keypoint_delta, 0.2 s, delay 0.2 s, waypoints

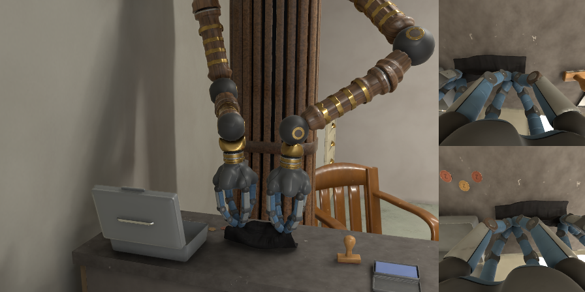R 51 499 1251, 7 100 -1, 44 -4 -90, 3, tips 0 -9 179, 11 -2 180, -1 14 179, -13 1 179. L 182 501 1206, -7 100 3, 90 4 43, 2, tips 0 10 179, 12 -1 180, 0 -12 179, -15 0 177. Camera 577, 0 21 98, 100 1 0

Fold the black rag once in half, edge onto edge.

R496505492501500494497500502t500532475i454501460m501455462r544499463 L497505492495500496503500500t500468476i453501460m500544461r541501467
